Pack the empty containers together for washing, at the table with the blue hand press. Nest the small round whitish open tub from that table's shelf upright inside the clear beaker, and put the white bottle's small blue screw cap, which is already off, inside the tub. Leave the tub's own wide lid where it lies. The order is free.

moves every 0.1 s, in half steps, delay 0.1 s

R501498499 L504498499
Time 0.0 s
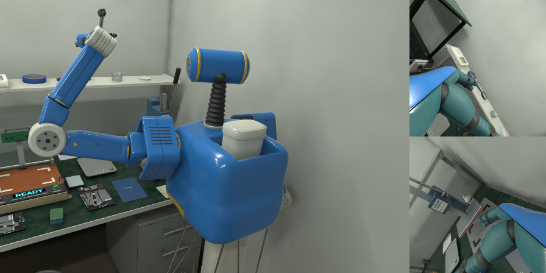C523 R509670629400506495498540592096t515488623i521606624m504606625e602689545 L407538545516501599595474484096t515512623i521394624m504394625e396601459

B500500502
B499501507
B498502513
L501496496 B498503520
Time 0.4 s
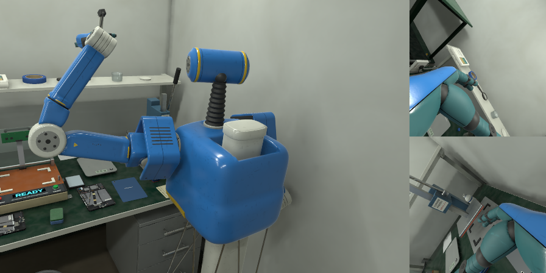C523 R507670628400506493496540591096t515488623i521606624m504606625e601689546 L407538543515501599596474486096t515512623i521394624m504394625e397601456

B497503528
B496504535
B495505541
B495505547
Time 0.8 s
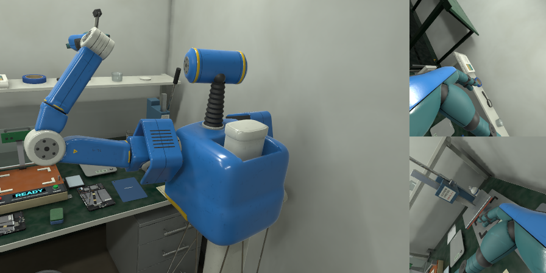C523 R495670624401506484488540591096t515488623i521606624m504606625e596689551 L403538529505501600597474495096t515512623i521394624m504394625e401601442

B494506554
B493507559
B492507563
B492507569
